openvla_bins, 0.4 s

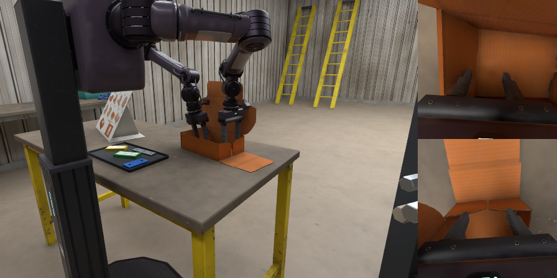R 94 -5 1067, 2 96 28, -74 20 -64, 70. L -35 -11 1192, 22 91 35, 67 12 -74, 56. Base. Camera 1181, -2 -96 -28

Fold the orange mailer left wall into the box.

128 128 128 128 128 128 159 129 130 133 124 90 114 38 128 128 128
